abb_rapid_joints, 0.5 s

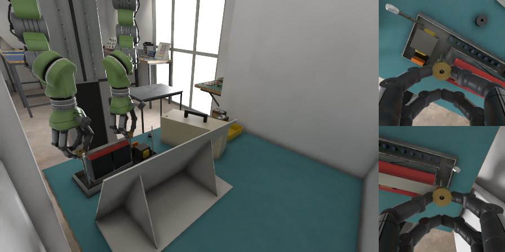R joints 5 -14 49 68 133 129 -161, 470 -234 138, -1 0 -100, 34 -94 0, 20, tips 19 -17 145, 18 18 146, -18 4 140, -18 -5 141. L joints -34 2 41 56 137 124 -69, 460 -58 138, 0 0 -100, 50 -87 0, 20, tips 19 17 146, 18 -19 146, -18 -5 141, -18 5 141. Torso joints 833. Base. Camera 1054 -349 494, -59 67 -45, 72 69 7
T_ROB_R: MoveAbsJ [5.1,-13.9,48.5,68.2,133.2,129.4,-161.3], vmax, fine, tool0;
T_ROB_R: g_MoveTo 19.8;
T_ROB_R: Set_thumb [18.7,-17.4,145.4];
T_ROB_R: Set_index [18.4,18.4,146.0];
T_ROB_R: Set_middle [-18.4,3.9,140.5];
T_ROB_R: Set_ring [-18.4,-5.3,141.1];
T_ROB_L: MoveAbsJ [-34.0,2.5,41.0,56.5,136.6,124.2,-69.3], vmax, fine, tool0;
T_ROB_L: g_MoveTo 20.0;
T_ROB_L: Set_thumb [18.7,17.4,145.7];
T_ROB_L: Set_index [18.4,-18.7,145.5];
T_ROB_L: Set_middle [-18.4,-4.8,140.5];
T_ROB_L: Set_ring [-18.4,4.5,140.6];
Set_torso [833.0];
Set_base [0.0,0.0,0.0];

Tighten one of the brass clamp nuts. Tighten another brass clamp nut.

T_ROB_R: MoveAbsJ [2.4,-9.2,39.7,74.6,130.4,133.4,-98.0], vmax, fine, tool0;
T_ROB_R: g_MoveTo 4.8;
T_ROB_R: Set_thumb [18.7,12.8,129.5];
T_ROB_R: Set_index [18.4,-24.7,119.5];
T_ROB_R: Set_middle [-18.4,-23.4,122.2];
T_ROB_R: Set_ring [-18.4,22.7,122.7];
T_ROB_L: MoveAbsJ [-31.8,-3.2,50.2,51.4,138.4,121.5,-133.2], vmax, fine, tool0;
T_ROB_L: g_MoveTo 5.2;
T_ROB_L: Set_thumb [18.8,-14.2,128.2];
T_ROB_L: Set_index [18.4,24.7,119.1];
T_ROB_L: Set_middle [-18.4,22.6,122.3];
T_ROB_L: Set_ring [-18.4,-23.4,122.3];
Set_base [-0.1,-0.1,0.0];
